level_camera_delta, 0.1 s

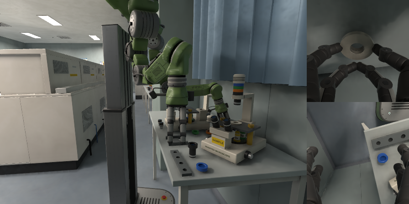R 74 189 513, 0 100 0, 14 0 99, 126, tips 18 -74 147, 18 74 147, -18 74 147, -18 -74 147. L 491 341 1062, 34 94 -2, 11 -2 99, 46, tips 18 30 146, 18 -33 146, -18 -6 146, -18 3 146. Base. Camera 1195, 0 17 99, 100 2 0

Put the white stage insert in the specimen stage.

R499500500500500500500 L458459506505475491486t500479493i500531490m500527484r500471482 B500500500
